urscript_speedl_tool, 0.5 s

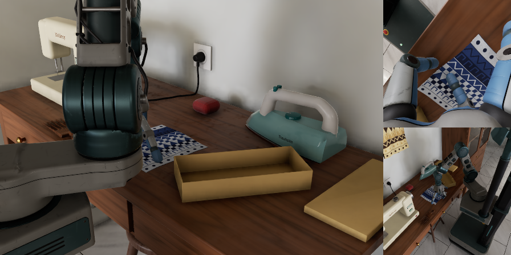R -161 462 936, -5 100 -5, 75 7 66, 28, tips 0 -37 158, 124 0 138, 0 10 158, -124 0 138. Camera 488, 0 40 92, 100 1 0

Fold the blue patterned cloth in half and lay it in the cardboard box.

speedl(in_tool([-0.001, 0.003, 0.020, 0.01, 0.00, 0.00]), a=5)
rq_move(211)
set_thumb([0.000, 0.000, 0.000])
set_index([0.000, 0.000, 0.000])
set_middle([0.000, 0.000, 0.000])
set_ring([0.000, 0.000, 0.000])
